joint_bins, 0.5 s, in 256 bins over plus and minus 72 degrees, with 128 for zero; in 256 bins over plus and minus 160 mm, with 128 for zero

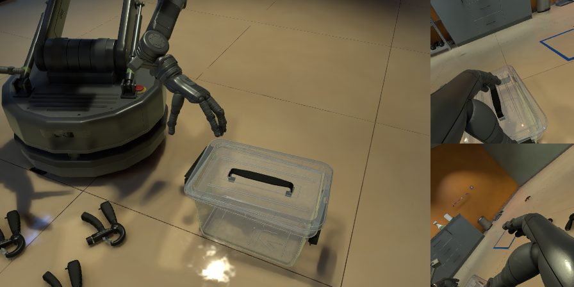R joints -6 21 -19 97 -24 40 109, 343 -64 430, 17 98 -3, 98 -17 13, 96, tips 15 -12 123, 21 106 124, 4 106 125, -13 107 122, -28 104 102. L joints -4 17 -5 108 135 57 -69, 400 376 328, 40 8 -91, -34 -91 -23, 96, tips 15 15 121, 21 -109 123, 4 -109 124, -13 -110 120, -28 -106 101. Torso joints 24. Camera 1126 407 872, -78 2 -62, 1 100 2

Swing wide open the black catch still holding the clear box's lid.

128 128 128 128 128 128 128 255 128 128 128 128 128 128 128 128 128 128 128 128 128 128 128 155 132 124 100 155 145 95 255 128 128 128 128 128 128 128 128 128 128 128 128 128 128 128 128
